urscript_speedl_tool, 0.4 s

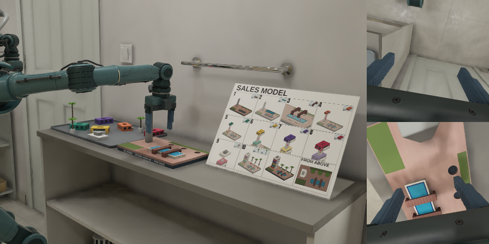R -81 320 1404, -4 100 5, 75 0 66, 86. L -784 231 1812, 0 100 0, -74 0 68, 110. Base. Camera 1216, 0 21 98, 100 -2 0

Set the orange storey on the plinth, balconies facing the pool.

speedl(in_tool([0.259, 0.062, -0.017, -0.02, 0.17, 0.19]), a=5) # right
rq_move(55) # right
speedl(in_tool([0.000, 0.000, 0.000, 0.00, 0.00, 0.00]), a=5) # left
rq_move(0) # left
set_base([0.000, 0.000, 0.000])
